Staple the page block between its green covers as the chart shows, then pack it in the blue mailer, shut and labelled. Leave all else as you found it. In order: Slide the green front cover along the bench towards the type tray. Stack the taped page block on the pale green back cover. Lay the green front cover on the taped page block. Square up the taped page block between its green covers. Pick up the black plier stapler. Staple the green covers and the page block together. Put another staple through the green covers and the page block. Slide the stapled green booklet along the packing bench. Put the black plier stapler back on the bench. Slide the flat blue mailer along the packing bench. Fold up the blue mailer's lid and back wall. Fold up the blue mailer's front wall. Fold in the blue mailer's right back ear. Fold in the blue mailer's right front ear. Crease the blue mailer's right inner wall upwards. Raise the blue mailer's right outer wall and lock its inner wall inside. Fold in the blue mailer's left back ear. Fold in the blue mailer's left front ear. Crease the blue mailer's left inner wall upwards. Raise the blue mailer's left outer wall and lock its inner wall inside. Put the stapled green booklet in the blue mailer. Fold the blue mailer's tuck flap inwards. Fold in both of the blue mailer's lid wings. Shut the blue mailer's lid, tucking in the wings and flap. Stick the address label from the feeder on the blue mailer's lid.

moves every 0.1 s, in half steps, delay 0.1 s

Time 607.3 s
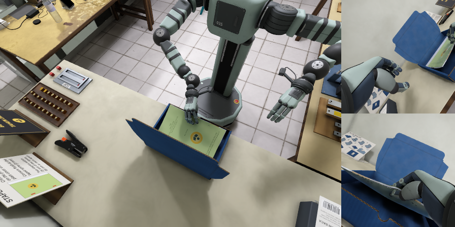C561 R515682338518570431459441430000t513531606i522541605m502545606r489545601e477647447 L583647326467588467562547563032t513483604i518439605m503439605r490438602e674623393

R504520513
R501506506504500499500
R500498502
hold
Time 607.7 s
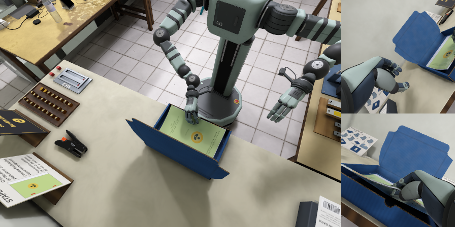C561 R516686340520573435457447427000t513531606i522541605m502545606r489545601e476649448 L582646326467588467562547563032t513483604i518439605m503439605r490438602e674623393

hold
hold
hold
R502498502
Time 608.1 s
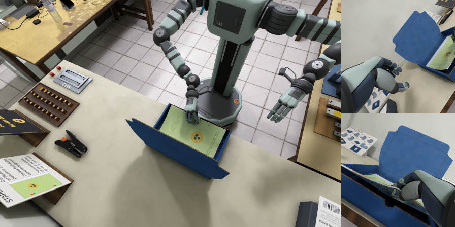C561 R516686340520573435457447427000t513531606i522541605m502545606r489545601e476649447 L582647326467588467562547563032t513483604i518439605m503439605r490438602e674623393

hold
R500498502
hold
R500498502
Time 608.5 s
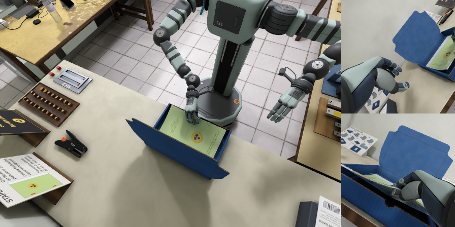C561 R516686340520573435457447427000t513531606i522541605m502545606r489545601e477649447 L582646326467588467562547563032t513483604i518439605m503439605r490438602e674623393

hold
R500502500502500498500
R500512498509500493500
R501522496518500488500
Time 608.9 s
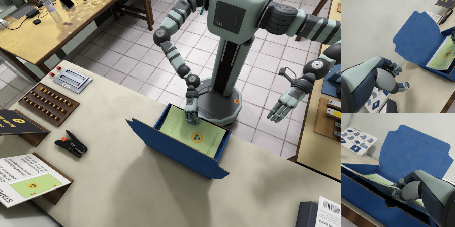C561 R516687339521574436457449426000t513531606i522541605m502545606r489545601e477649447 L582646326467588467562547563032t513483604i518439605m503439605r490438602e674623393

R499532496524500487500 L500498502
R498532500524500487500e513512494
R499520504
hold
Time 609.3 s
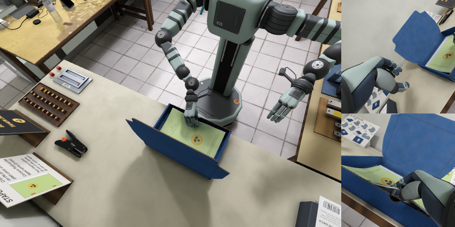C561 R516693339528581448453465419000t513531606i522541605m502545606r489545601e479650446 L583647326467588467562547563032t513483604i518439605m503439605r490438602e674623393

hold
R496506499504498499500
R495506493
R491506489504500499500
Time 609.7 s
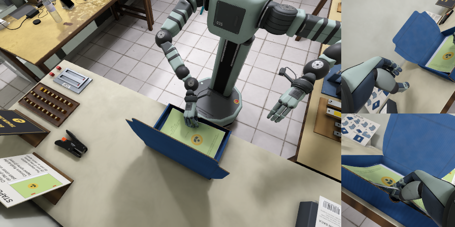C561 R516694338529582450453467418000t513531606i522540605m502545606r489545601e479650446 L583646326467588467562547563032t513483604i518439605m503439605r490438602e674623393

R491506491504500499500m502490496
R493504493
hold
hold
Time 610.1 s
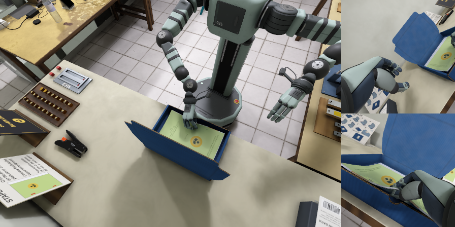C561 R515694336530582452453469418000t513530606i523540605m503546607r489546601e480650444 L583646326467588467562547563032t513483604i518439605m503439605r490438602e674623393

hold
hold
R500498502500500500500
hold
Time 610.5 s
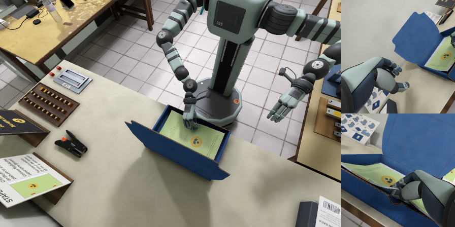C561 R515694336530582452452469418000t513530606i523540605m503546607r489546601e481650444 L583646326467588467562547563032t513483604i518439605m503439605r490438602e674623393

hold
hold
R500498502
hold
hold
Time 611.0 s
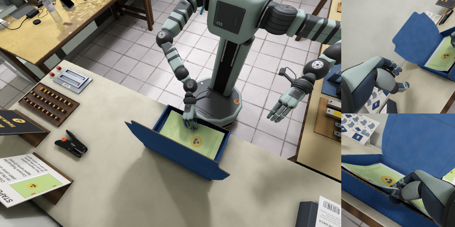C561 R515694336530582451452469418000t513530606i523540605m503546607r489546601e480650444 L583646326467588467562547563032t513483604i518439605m503439605r490438602e674623393

hold
hold
Rt502524490i494491496m500491495
Rt501512495i495499499m500499497r500504500
Rt500498498i497509500m500507499r500508501
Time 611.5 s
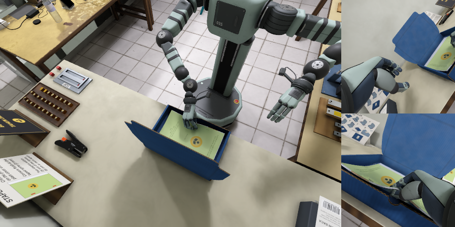C561 R515693336530582451452469418000t512531606i522541605m503546607r489546601e480650444 L583646326467588467562547563032t513483604i518439605m503439605r490438602e674623393

Rt501494499i499512501m501508499r500508501
Rt501493499i499514500m501508499r500507501
Rt501493500i499508500
Ri499502499m500502500r500503500
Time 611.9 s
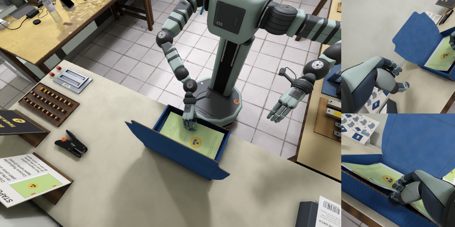C561 R515694336530582452452469418015t512526604i518553606m503554605r489554602e480649444 L582647326467588467562547563032t513483604i518439605m503439605r490438602e674623393

Rt500497500m500499501
Ri500499500
Rm500499500r501500500
Rt501500500r500499500
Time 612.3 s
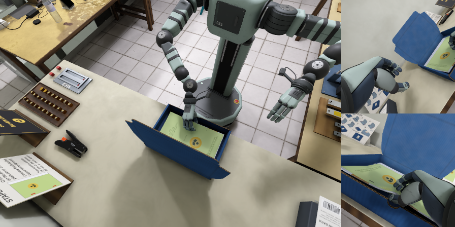C561 R515694336530582452453469418021t513522604i517555605m504555606r489557602e480649444 L582646326467588467562547563032t513483604i518439605m503439605r490438602e674623393

Rt500501500r500498500
R503494508
R508486517t500502500
R509478520
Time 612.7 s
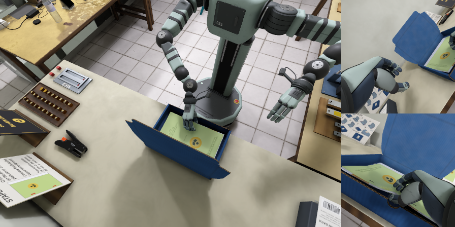C561 R515693337530582452453469418020t513522604i517555605m504555605r489556602e480649444 L582647326467588467562547563032t513483604i518439605m503439605r490438602e674623393

R506474517t500502500
R506474515
R506474513
R506468515
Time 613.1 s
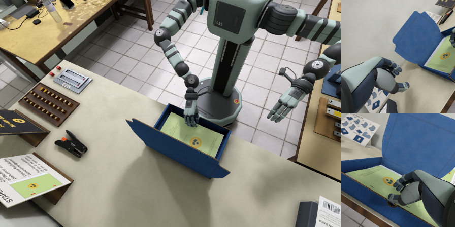C561 R517689340530582452453469418019t513524604i517555605m504555605r490555602e478648446 L583646326467588467562547563032t513483604i518439605m503439605r490438602e674623393

R508454517
R498438526e482482510 L482498514
R479424537e471478522 L453498530
R461418547e461472533 L429498543
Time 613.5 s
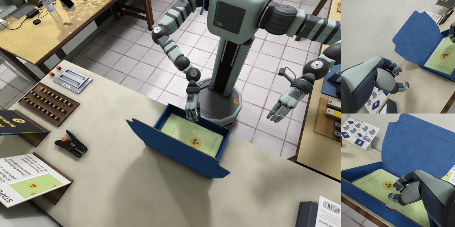C561 R518679344530582452453469418018t513524604i517555605m504555605r490555602e474645447 L581647327466588467562547563032t513483604i518439605m503439605r490438602e674623392

R458418551e463468533 L421498545
R457430546495502505500t500496500i500503500m500504500r500503500 L423498546
R450448539488506516500t500493500i500507500m500507500r500507500 L425498546
R447464533482510526500t500490500i500510500m500510500r500510500 L425498546
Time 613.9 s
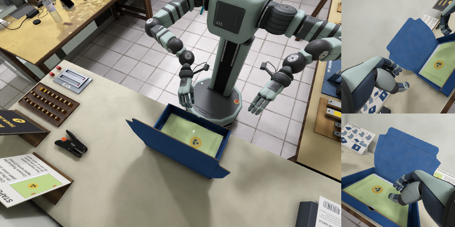C561 R509663354528582450452467418019t513523604i517555605m504555605r490556602e466638455 L566647336466588467562547563032t513483604i518439605m503439605r490438602e665620381

R443470530482510528500t500489500i500511500m500511500r500510500 L423498546
R443470530480510527500t500488500i500511500m500511500r500511500e475494549 L440498536
R443470530480510527500t500488500i500511500m500511500r500511500e477494549 L471496520
R445472533480510527500t500488500i500511500m500511500r500511500e479492550
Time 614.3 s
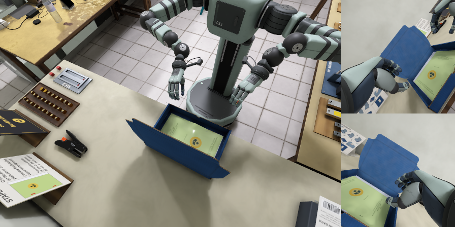C561 R497656359508578438455447428045t513511605i518568606m503568605r489568602e460635466 L551647344466588467562547563032t513483604i518439605m503439605r490438602e650616368

R447470531480510527500t500489500i500511500m500511500r500511500
R445472531480510525500t500489500i500510500m500511500r500510500
R441472528480510525500t500490499i500510499m500511500r500510500
R441472528480510527500r500508500e495496523
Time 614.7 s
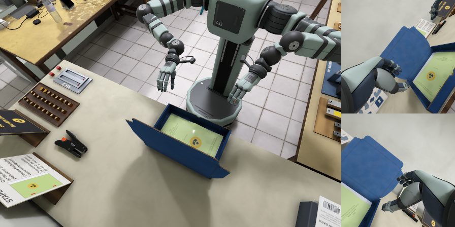C561 R482648366486566426464427442078t513494605i518585606m503584606r489584603e455631477 L550646345466588467562547563032t513483604i518439605m503439605r490438602e649615367

R441470528480510527500e497508522 L500500502
R443470530478510527500
R443470530478510527500t500499500
R454478524483508522500
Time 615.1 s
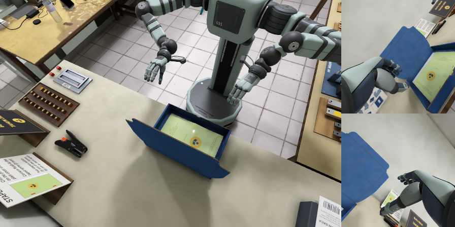C561 R469642372468549419477413456081t513490603i518587605m503590606r489591602e454633481 L550646345466588467562547563032t513483604i518439605m503439605r490438602e649615367

R478490511492506511500
R495496503
hold
R502498502
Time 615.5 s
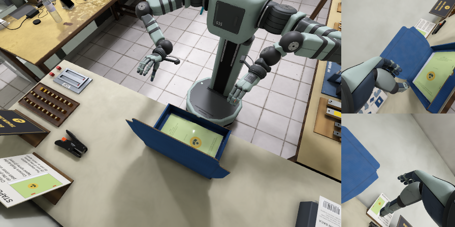C561 R464639374462542418482409462081t512490603i518587605m503590606r489591602e454633482 L550646345466588467562547563032t513483604i518439605m503439605r490438602e649615367

hold
hold
R502502502 L501498504
hold
hold
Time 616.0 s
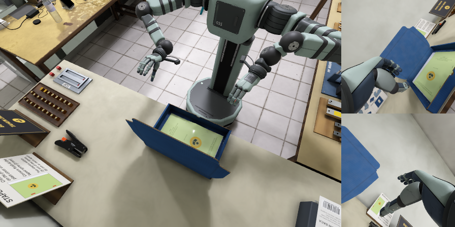C561 R464640374462542418482409462081t512490603i518587605m503590606r489591602e454633482 L550646345466588467562547563032t513483604i518439605m503439605r490438602e649615367

R502498502
hold
B501500501
B507503506
L500498502 B519509515
B532515525
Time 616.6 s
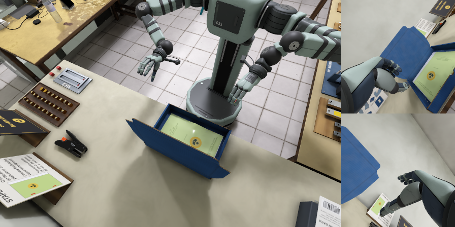C561 R465639373462542417482409462081t512490603i518587605m503590606r489591602e454633480 L551646345467588466562547563032t513483604i518439605m503439605r490438602e649615367

B540519532
B544522535
B542521533
L505494509498500500500 B536517528
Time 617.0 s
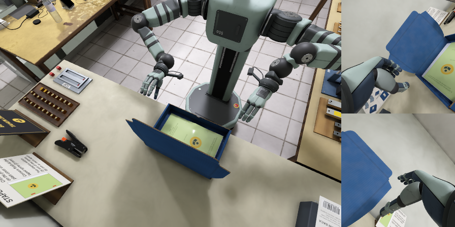C561 R471640345470543415485410460081t512490603i518587605m503590606r489591602e451633451 L558647324470588464556547568032t513483604i518439605m503439605r490438602e655615356

B525511520
B512506510
hold
hold
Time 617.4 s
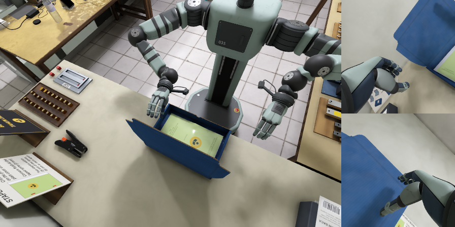C561 R477640325475543413488410459081t513490603i518587605m503590606r489591602e450633431 L566647310472588462551547572032t513483604i518439605m503439605r490438602e660615349

hold
hold
L499504496
hold
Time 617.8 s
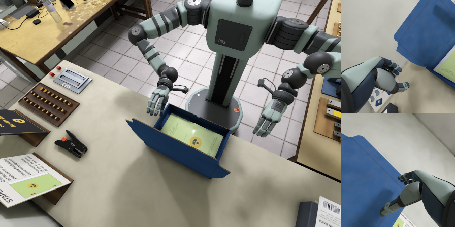C561 R477639327475542413488409459081t513490603i518587605m503590606r489591602e450633432 L566646312472588462552547571032t513483604i518439605m503439605r490438602e660615349

hold
hold
hold
hold
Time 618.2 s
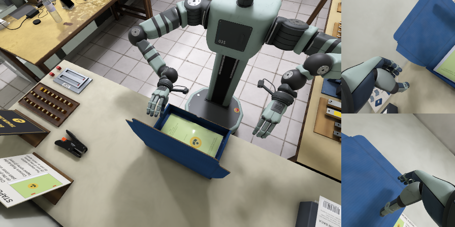C561 R477640327475542413488409459081t513490603i518587605m503590606r489591602e450633431 L566646312472588462552547571032t513483604i518439605m503439605r490438602e660615349

R502500500
R507498497502498498500
R514498490504496499500
R520496485507494497500
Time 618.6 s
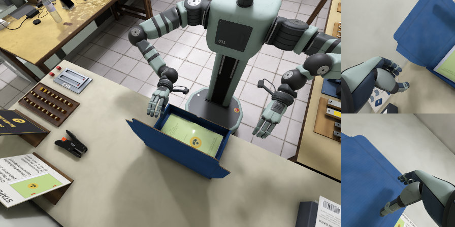C561 R478640326476544413488410458081t513490603i518587605m503590606r489591602e450632431 L566646312472588462552547571032t513483604i518439605m503439605r490438602e660615348

R529498480509494495500
R532496476511494495500
R532496474513494496500
R532494474513496494500
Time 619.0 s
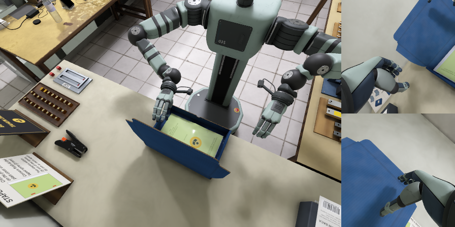C561 R484640321482550416487414451081t513490603i518587605m503590606r489591602e451629427 L566646312472588462552547571032t513483604i518439605m503439605r490438602e660615348

R530494474515498494500e510472475
R523490477515502496500e512468475
R517484482512508498500e510464471
R510482485510510497500e514462474
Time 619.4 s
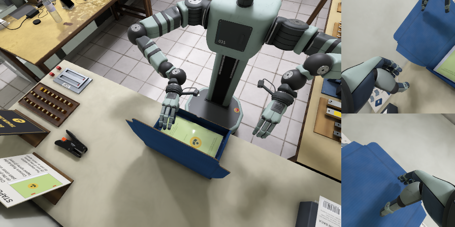C561 R490639315484560422484420442081t513490603i518587605m503590606r489591603e454622421 L566646312472588462552547571032t513483604i518439605m503439605r490438602e660615348

R501476490508512499500e516462476 Le500498502
R495470493506516501500e517464478
R492462499502518502500e519466480
R488458502499516504500e517464482
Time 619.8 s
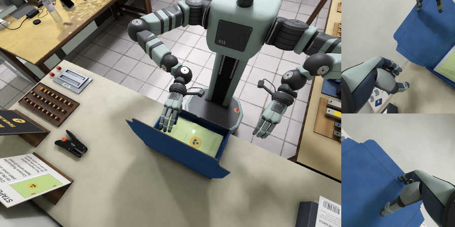C561 R490634312478564426478423440081t513490603i518587605m503590606r489591602e456616418 L566647312472588462552547571032t513483604i518439605m503439605r490438602e660615349

R485456504497516506500e517468482
R485456508495516505500e516472484
R487458508493514505500e516474488
R489460509493512505500e515478492
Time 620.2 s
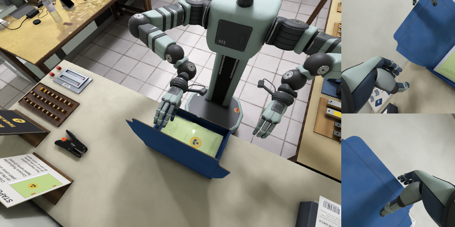C561 R487625313467562428474421444081t513490603i518587605m503590606r489591602e459609414 L566646312472588462552547571032t513483604i518439605m503439605r490438602e660614349

R491466509493510503500e513482492
R493474507495506503500e507488493
R497486506e503494496
R499494506500502500500e505498497
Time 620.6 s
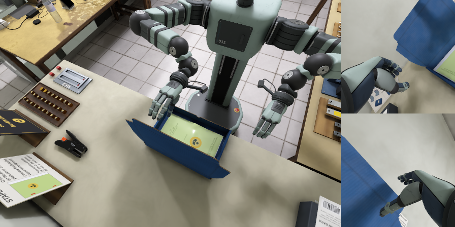C561 R485618314460557428472418450081t513490603i518587605m503590606r489591602e461605413 L566646312472588462552547571032t513483604i518439605m503439605r490438602e660614349

Re505498497
hold
hold
hold
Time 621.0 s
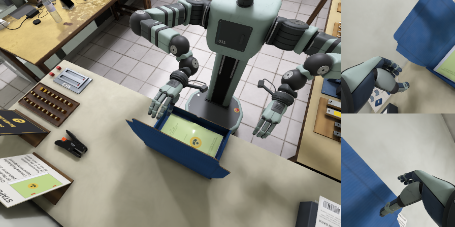C561 R485618314460558429472418450081t513490603i518587605m503590606r489591602e462605412 L566646312472588462552547571032t513483604i518439605m503439605r490438602e660614349

hold
hold
R499498504
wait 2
R486502484507500497500t500505501i500497500m500497499r500496500
R473506462515500492500t500508501i500494500m500493499r500493500
R471504451520500489500t500511501i500492500m500491500r500490500e517496482
R474504454518500488500t500510500i500492499m500490500r500490499e517504478
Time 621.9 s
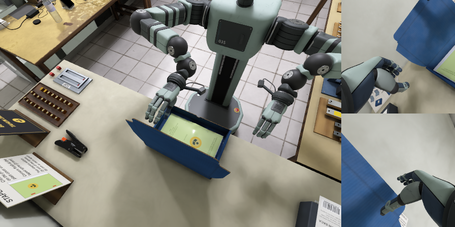C561 R482619310462562432469422445079t512493604i517583606m503586605r489586603e463603411 L566646312472588462552547571032t513483604i518439605m503439605r490438602e660614349

R482504473511500493500t500507500i500498499m500494500r500496500e512500486
Ri500497500m500495500r500496500
Rt500497499i500496500r500497500
Rt500498499i500498500r500499500
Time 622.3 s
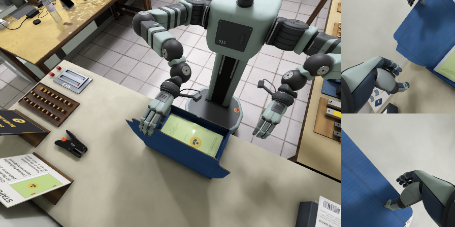C561 R478620303465570438466429439060t513504605i517577605m503577605r489578602e465603408 L566647311472588462552547571032t513483604i518439605m503439605r490438602e660614349

Rt500502500i500498500m500497500r500498500
R500508502t500507500i500496500m500494500r500494500
R502518502t500510500i500495500m500491500r500491500
R501524504t500505500i500495500m500495500r500495500
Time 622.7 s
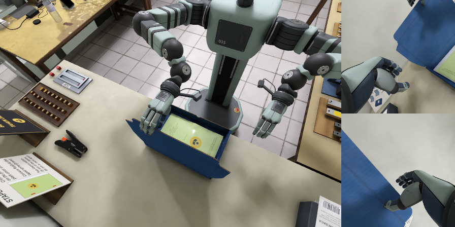C561 R478620303465570438466429439055t513505604i517573605m503573605r490574602e465603409 L566646312472588462552547571032t513483604i518439605m503439605r490438602e660614349

R501522506500500498500t500504500i500495500m500495500r500495500
R499522506t500501500i500499500m500499500r500496500
R499522504498500500500t500508500i500496500m500498500r500494500
R503514507487500506500t500501500i500499500r500499500
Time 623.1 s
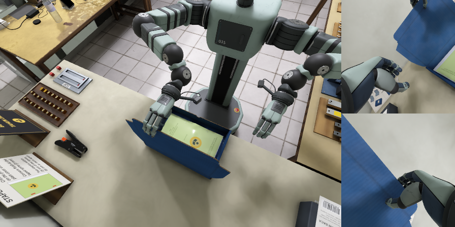C561 R479626304465570438465429439043t513511605i517567605m504566605r490566602e465606409 L566646312472588462552547571032t513483604i518439605m503439605r490438602e660614349

R507506511476500515500t500502500i500496500m500496500r500497500
R506500513471500516500t500502500i500498500m500499500
R504502515469500516500t501513498i500493499m500498499r500496500
R504504513471500516500t502521495i500489498m500496499
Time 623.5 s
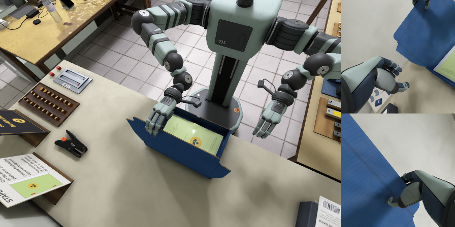C561 R480628305459555427473417452036t513515605i517564605m504564605r490562602e466599410 L566646312472588462552547571032t513483604i518439605m503439605r490438602e660614349

R503504510474500514500t503528490i500484496m500493498
R501504510476500513500t502523492
R499506508476500513500t502522492i500484497m500493499r500498500
R497504506482500510500t501514495m500494500r500494500
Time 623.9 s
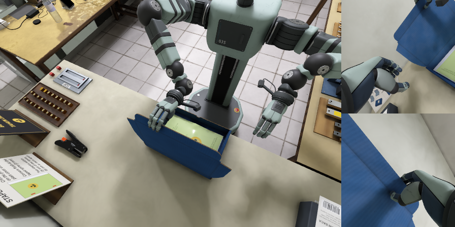C561 R481628306455539419481408467014t514532601i518558604m504558603r490560602e474591406 L566646312472588462552547571032t513483604i518439605m503439605r490438602e660614349

Rt501510497i499489498m500497500
Rt500503500i499494499m500501501
Rt500499501i500499500m500503501r500498499
Rt500496501i500501500m500504501
